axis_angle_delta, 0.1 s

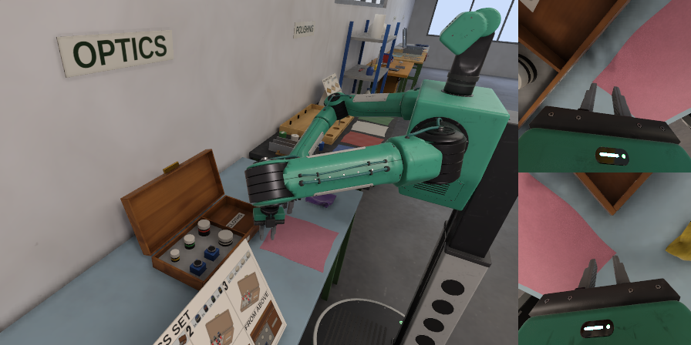R 517 -16 53, 1 0 -100, 82 -57 1, 30. L 511 192 51, -1 -1 -100, -82 -58 1, 30. Base. Camera 155 1039 829, 38 -79 -48, -88 -46 6

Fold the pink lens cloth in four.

right position: -0.1 0.1 -1.1; rotation: -0.43 -0.11 -0.89 0.1
left position: -0.2 0.0 -1.1
base: 0.0 0.0 0.0
